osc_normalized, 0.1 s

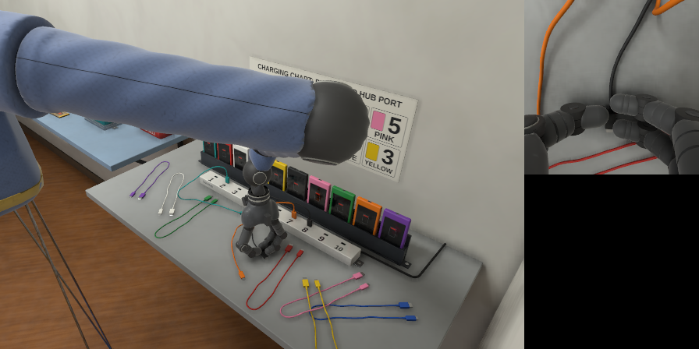R 608 -356 858, -3 -11 -99, 97 -23 0, 2, tips 0 -15 159, 15 7 161, -15 13 161. Base. Camera 39 -950 1661, 58 61 -54, 73 -69 1

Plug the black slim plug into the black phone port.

[0.013, 0.000, 0.060, 0.000, 0.000, 0.000, 1.00, 0.000, 0.000, 0.000, 0.000, -0.007, -0.005, 0.000, 0.000, 0.000, 0.000, 0.000, 0.000]
